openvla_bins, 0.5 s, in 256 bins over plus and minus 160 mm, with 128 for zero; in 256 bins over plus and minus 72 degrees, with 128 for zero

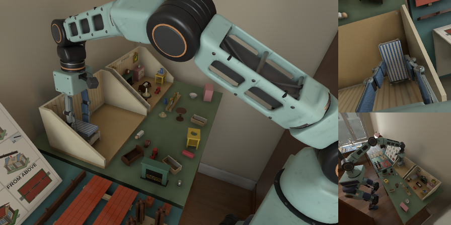R -290 31 707, -12 85 51, -34 45 -83, 52. Base. Camera 557, 10 -81 -58

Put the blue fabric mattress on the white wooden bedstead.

125 131 131 128 128 128 88 128 128 128
